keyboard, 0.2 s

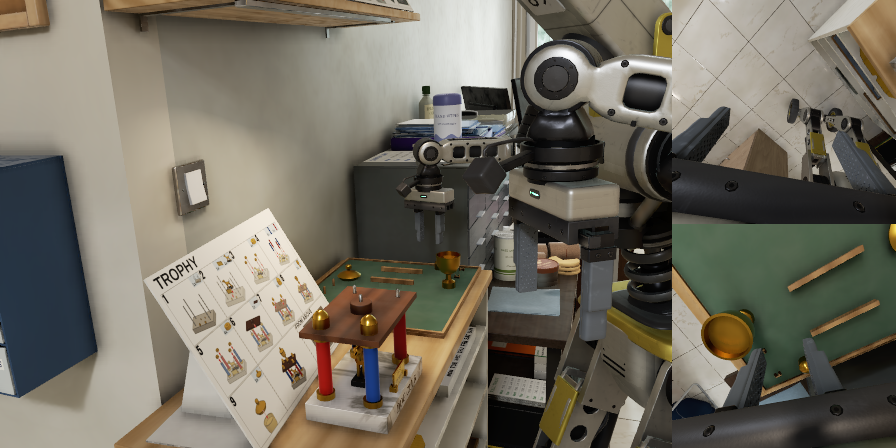R 201 418 1416, 0 100 0, -78 0 62, 41. L 196 230 542, 0 100 0, -18 0 98, 110. Base. Camera 535, -2 25 97, 100 6 0

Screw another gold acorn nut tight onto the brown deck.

R> d18 f11 w40 q10
